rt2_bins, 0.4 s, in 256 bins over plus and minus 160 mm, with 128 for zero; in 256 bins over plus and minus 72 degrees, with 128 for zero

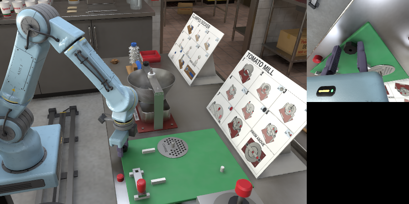R 447 -151 25, 0 0 -100, 49 87 0, 39. Base. Camera 381 -883 660, 19 83 -53, 98 -22 0

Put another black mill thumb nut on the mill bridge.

0 128 128 128 128 128 128 191 128 128 128
